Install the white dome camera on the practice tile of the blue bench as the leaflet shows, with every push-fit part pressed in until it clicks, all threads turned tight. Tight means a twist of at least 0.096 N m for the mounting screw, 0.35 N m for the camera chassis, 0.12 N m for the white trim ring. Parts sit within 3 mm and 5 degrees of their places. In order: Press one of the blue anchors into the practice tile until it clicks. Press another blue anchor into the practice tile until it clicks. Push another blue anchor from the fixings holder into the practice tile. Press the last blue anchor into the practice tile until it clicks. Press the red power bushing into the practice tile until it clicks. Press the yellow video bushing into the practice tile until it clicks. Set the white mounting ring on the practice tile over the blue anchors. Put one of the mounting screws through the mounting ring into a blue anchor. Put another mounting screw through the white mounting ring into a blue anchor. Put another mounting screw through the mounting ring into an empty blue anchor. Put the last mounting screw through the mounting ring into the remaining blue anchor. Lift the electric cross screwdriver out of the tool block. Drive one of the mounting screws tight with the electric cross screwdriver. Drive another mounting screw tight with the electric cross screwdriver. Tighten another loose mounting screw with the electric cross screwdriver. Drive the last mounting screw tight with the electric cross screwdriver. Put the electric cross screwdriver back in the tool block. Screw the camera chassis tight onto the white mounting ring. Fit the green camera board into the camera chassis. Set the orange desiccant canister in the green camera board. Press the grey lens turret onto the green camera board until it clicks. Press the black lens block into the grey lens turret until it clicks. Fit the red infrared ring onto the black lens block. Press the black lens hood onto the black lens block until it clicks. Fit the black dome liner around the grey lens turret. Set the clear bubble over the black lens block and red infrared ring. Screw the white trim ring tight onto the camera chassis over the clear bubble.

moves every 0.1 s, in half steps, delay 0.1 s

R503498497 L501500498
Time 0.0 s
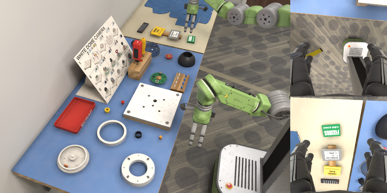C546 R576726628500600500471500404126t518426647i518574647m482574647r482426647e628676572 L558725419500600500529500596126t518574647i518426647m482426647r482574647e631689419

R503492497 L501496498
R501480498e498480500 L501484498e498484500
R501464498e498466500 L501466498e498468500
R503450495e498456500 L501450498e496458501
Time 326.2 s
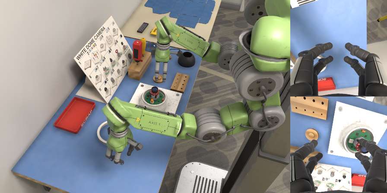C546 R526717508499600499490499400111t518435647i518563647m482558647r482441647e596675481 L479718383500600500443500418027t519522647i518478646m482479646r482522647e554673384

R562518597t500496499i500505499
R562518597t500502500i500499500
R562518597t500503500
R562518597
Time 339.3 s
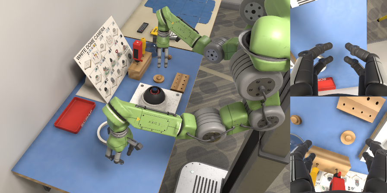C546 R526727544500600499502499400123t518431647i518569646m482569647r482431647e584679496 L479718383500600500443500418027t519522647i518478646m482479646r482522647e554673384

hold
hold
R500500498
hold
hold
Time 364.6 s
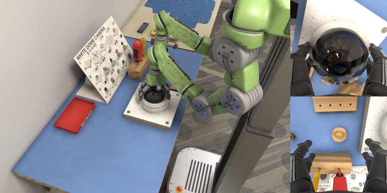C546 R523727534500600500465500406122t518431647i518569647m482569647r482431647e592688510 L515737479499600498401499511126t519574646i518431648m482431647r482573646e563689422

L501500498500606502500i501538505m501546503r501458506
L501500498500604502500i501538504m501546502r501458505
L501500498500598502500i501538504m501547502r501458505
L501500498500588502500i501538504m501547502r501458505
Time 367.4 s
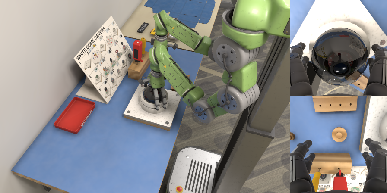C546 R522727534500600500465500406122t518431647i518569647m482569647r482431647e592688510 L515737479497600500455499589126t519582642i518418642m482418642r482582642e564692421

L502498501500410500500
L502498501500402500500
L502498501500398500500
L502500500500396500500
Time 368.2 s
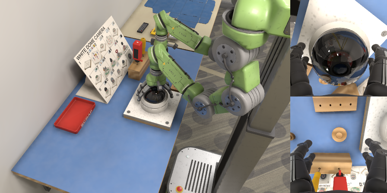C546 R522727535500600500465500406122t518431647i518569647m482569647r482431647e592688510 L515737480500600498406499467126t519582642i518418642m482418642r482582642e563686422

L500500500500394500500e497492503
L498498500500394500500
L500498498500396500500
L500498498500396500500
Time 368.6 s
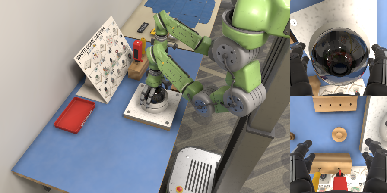C546 R522727535500600500465500406122t518431647i518569647m482569647r482431647e592688510 L514737480501600498454499411126t519582642i518418642m482418642r482582642e562684422

L500500498502394500500
L500500498502394500500
L500500498500396500500
L501498498500396500500
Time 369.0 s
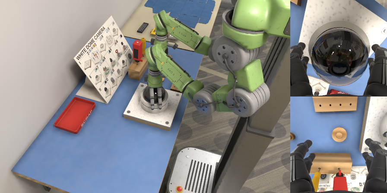C546 R523727534500600500465500406122t518431647i518569647m482569647r482431647e592688510 L514737480502600500536499407126t519582642i518418642m482418642r482582642e563680421

L501498498500396500500e503492495
L501500496500394500500
L501500498502394500500
L501498498502396500500
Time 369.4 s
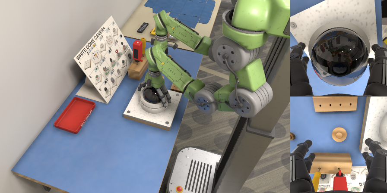C546 R522727535500600500465500406122t518431647i518569647m482569647r482431647e592689510 L514737479502600502586499449126t519582642i518418642m482418642r482582642e564678420

L501498498500396500500
L501498496500396500500
L503500497500396500500
L503500497500402500500e505492495
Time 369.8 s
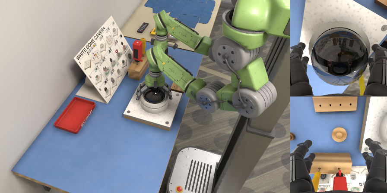C546 R523727534500600500465500406122t518431647i518569647m482569647r482431647e592689510 L514737479500600503598499522126t519582642i518418642m482418642r482582642e565675419

L504498499500412500500
L503498497500426500500
L501498498500440500500
L502500500500466500500
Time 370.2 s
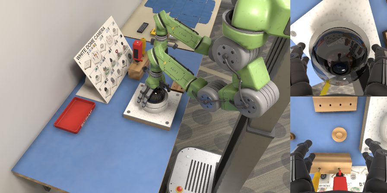C546 R522727534500600500465500406122t518431647i518569647m482569647r482431647e592689510 L514737479499600503572499570126t519582642i518418642m482418642r482582642e565673419

L502500500500488502500
hold
hold
Lt500496502i500505502m500503502r500497502
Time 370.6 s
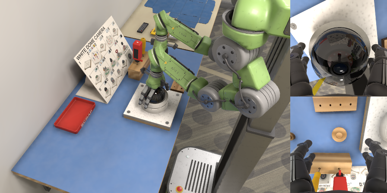C546 R522727534500600500465500406122t518431647i518569647m482569647r482431647e592689510 L514737479498600503568499574126t519582642i518418642m482418642r482582642e565673418

Lt500494503i500507503m500505503r500495503
Li500506503r500494503
Lm500505503r500494503
Lt500498501i500502502m500505502r500495502
Li500503501m500505501
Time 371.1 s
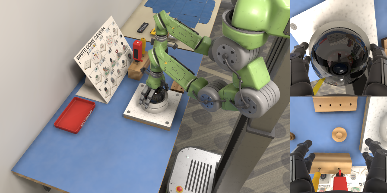C546 R523727535500600500465500406122t518431647i518569647m482569647r482431647e592689510 L514737479498600503568499574126t519576645i518424646m482424646r482576645e565673419

Li500504501m500505501r500501499
Lt500502499i500505501m500506501
Li500506501m500501501
Lt500490504i500513504m500514504r500488505
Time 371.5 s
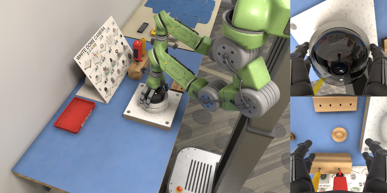C546 R522727534500600500465500406122t518431647i518569647m482569647r482431647e592689510 L514737479498600503568499574126t519577645i518429647m482429646r482577644e565673419

Lt500479506i500528505m500529505r500472507
Lt500471507i500541505m500542504r500459508
L502500500500504500500
L502500500500524500500
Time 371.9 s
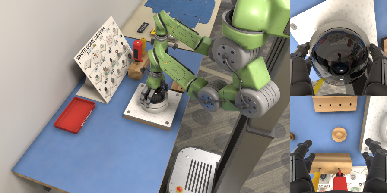C546 R523727534500600500465500406122t518431647i518569647m482569647r482431647e592689510 L514737479498600503569499573126t519574646i518431647m482431647r482574646e565673418

L502500500500550500500i500541504r500463506
L500500500500574500500
L500500500498590500500
Re500498500 L500500500498598500500e495518505
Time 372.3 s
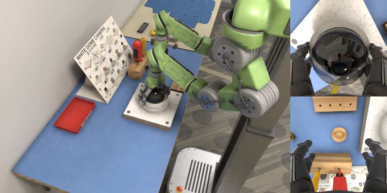C546 R522727534500600500465500406122t518431647i518569647m482569647r482431647e592689510 L514737479500600503594499533126t519574646i518431647m482431647r482574646e565674419

L502500500500602500500
L502500501500604500500
L502500501500606502500
L502500501500606502500
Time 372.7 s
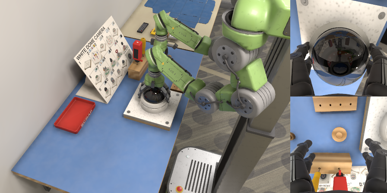C546 R522727534500600500465500406122t518431647i518569647m482569647r482431647e592688510 L514737479502600503591499460126t519574646i518431647m482431647r482573646e564678420

L502500501500604502500
L502500501500604502500
L504500499500604502500
L504500499500604502500
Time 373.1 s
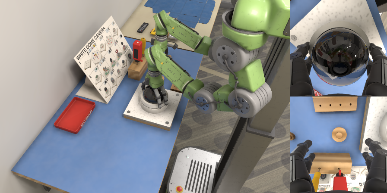C546 R523727535500600500465500406122t518431647i518569647m482569647r482431647e592688510 L514737480503600500539499408126t519574646i518431647m482431647r482573646e563680422

L504500499500604502500
L504500499500606500500
L504500499502606500500
L504500499502604500500m500542503r500464506
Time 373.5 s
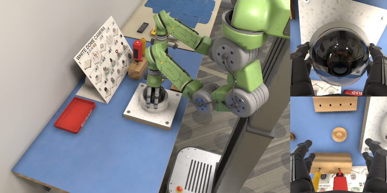C546 R523727535500600500465500406122t518431647i518569647m482569647r482431647e592688510 L514737480503600498464499407126t519574646i518431647m482431647r482573646e562682422

L503500497502604501500
L503500497502604501500
L503500497502604500500
L503500497500604500500
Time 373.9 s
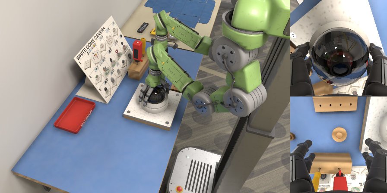C546 R523727535500600500465500406122t518431647i518569647m482569647r482431647e592688510 L515737480500600497410499456126t519574646i518431647m482431647r482574646e563685422

L503500497500606500500
L503500495502606500500
L503500495502604500500
L501500496500596500500
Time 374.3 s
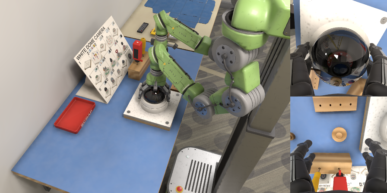C546 R522727535500600500465500406122t518431647i518569647m482569647r482431647e592688510 L515737479498600498405499530126t519574646i518431647m482431647r482574646e563688421

L501500496500590500500t499475505i501542504m501541503r501464506
L501500498500576500500
L501500498500564500500
L501500498500550500500
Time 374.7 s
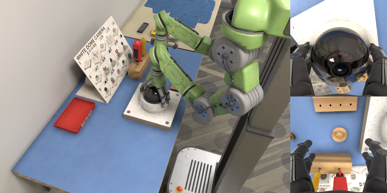C546 R523727534500600500465500406122t518431647i518569647m482569647r482431647e592688510 L515737479497600499435499576126t519574646i518431647m482432647r482574646e564690421

L500500498500536500500
L501500498500520500500
Li501541504m501541503r501464506e497514505
L500500498i501542504m501541504r501464507
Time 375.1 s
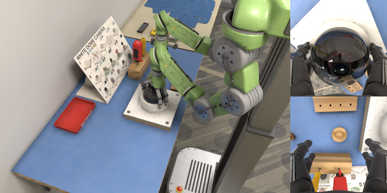C546 R523727535500600500465500406122t518431647i518569647m482569647r482431647e592688510 L515737479497600499446499584126t520574646i518431647m482432647r482574646e564691421

Li501542504m501540504r501464507
Lt497475506i501542504m501541504r501464507
Lt498481505i501532505m501531504r501473506
Lt499494502i500510503m500510503r500491503
Lt501500500i500499500m500499500r500501500
Lt500501500i500499500m500499500r500501500
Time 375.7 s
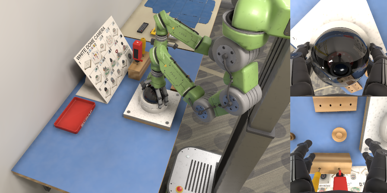C546 R523727535500600500465500406122t518431647i518569647m482569647r482431647e592688510 L515737479497600499446499584126t520575646i518430647m482430647r482576645e564691421

Lt500502500i500499500m500499500r500501500
L502498500t500502499i500499500m500499500r500501499
L502492500t500505498i500495498m500494498r500504498
L502474500t499506496i500490495m500489495r500507496
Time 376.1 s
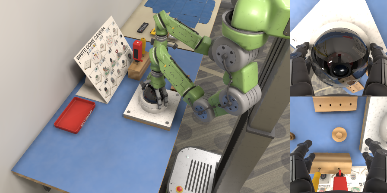C546 R522727534500600500465500406122t518431647i518569647m482569647r482431647e592688510 L515737479497600499449499586126t520577645i518427647m482428647r482578644e564691421

L502454500t499504497r500505497e494490508
L502432500i500494497m500494497r500502499e492478510
L500416498t499500500i500498499
L491408490500498498500
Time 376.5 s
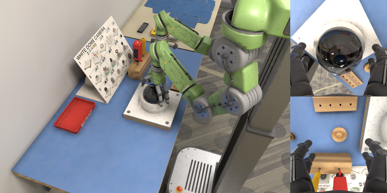C546 R522727535500600500465500406122t518431647i518569647m482569647r482431647e592688510 L515726479496600500449498586126t519582642i518418642m482418642r482583642e563686422

L479414478500492498500
L456444461500470498500r500499500
L440486444500446498500
L430514430500436498500
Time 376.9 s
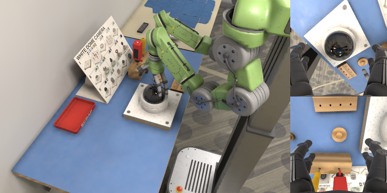C546 R523727535500600500465500406122t518431647i518569647m482569647r482431647e592688510 L508713473498600499438499578126t518582642i518418642m482418642r482582642e560678423

L428526420500436500500
L438532410500436500500
L453534402500436500500
L464532398500436502500
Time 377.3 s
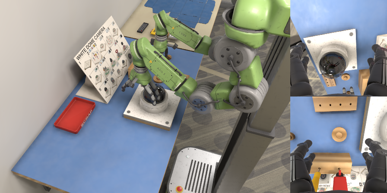C546 R522727535500600500465500406122t518431647i518569647m482569647r482431647e592688510 L494718457500600499409500542126t518582642i518418642m482418642r482581642e558680420

L470530398500436502500
L477528403500442502500
L484526413500450500500
L490522430500460500500
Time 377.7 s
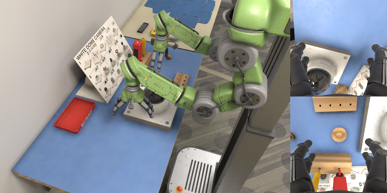C546 R523727534500600500465500406122t518431647i518569647m482569647r482431647e592688510 L488724436500600501400500500126t518582642i518418642m482418642r482581642e560683416

L494516448498470500500
L498506472499484502500
hold
hold
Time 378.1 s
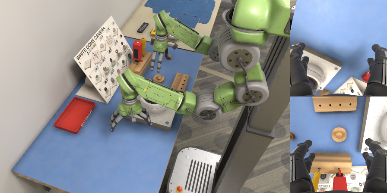C546 R522727534500600500465500406122t518431647i518569647m482569647r482431647e592688510 L486727427500600501402500482126t518582642i518418642m482418642r482581642e560683415

hold
L502500500
hold
hold
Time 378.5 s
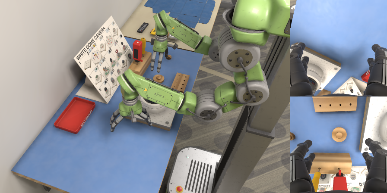C546 R522727534500600500465500406122t518431647i518569647m482569647r482431647e592688510 L487727427500600500402500482126t518582642i518418642m482418642r482581642e561684415

hold
hold
hold
hold
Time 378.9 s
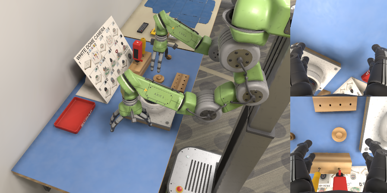C546 R522727534500600500465500406122t518431647i518569647m482569647r482431647e592688510 L487727427500600500402500482126t518582642i518418642m482418642r482581642e561684415

hold
hold
hold
hold
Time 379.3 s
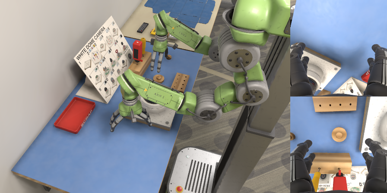C546 R522727534500600500465500406122t518431647i518569647m482569647r482431647e592688510 L487727427500600500402500482126t518582642i518418642m482418642r482581642e561684415

done
